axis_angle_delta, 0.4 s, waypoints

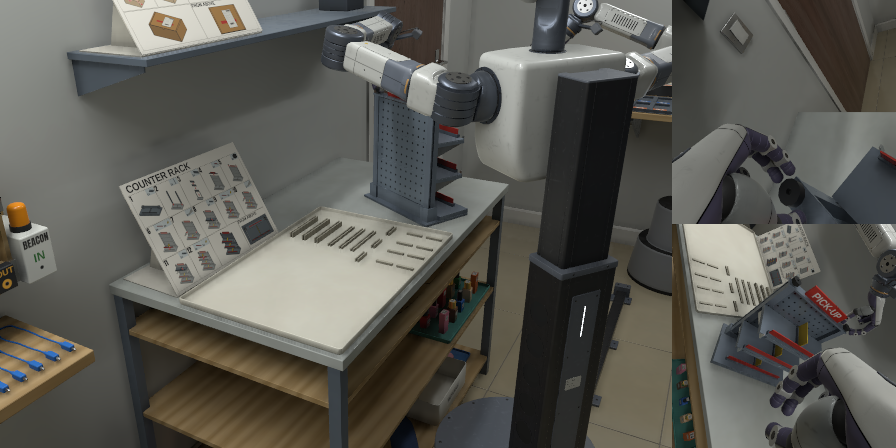R 426 -302 411, 20 -2 -98, 17 99 1, 13, tips 15 32 124, 23 61 125, 6 61 125, -10 40 66, -22 39 59. L 694 99 370, 0 0 -100, -99 14 -1, 34, tips 14 -22 125, 24 -70 125, 6 -71 125, -10 -41 66, -22 -39 59. Base. Camera -1132 999 791, 85 -34 -40, -38 -92 -2

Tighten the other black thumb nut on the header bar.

right position: 0.0 0.0 0.0; gripper: 1.3; thumb: 0.0 0.0 0.0; index: 0.0 0.0 0.0; middle: 0.0 0.0 0.0; ring: 0.0 0.0 -0.1; little: 0.0 0.0 0.0
left position: 0.3 -1.3 4.3; rotation: -0.29 -0.90 -0.31 0.1; gripper: 3.2; thumb: 0.1 -0.1 0.0; index: 0.0 0.0 0.0; middle: 0.0 0.1 0.1; ring: 0.0 0.0 0.0; little: 0.0 0.0 0.0
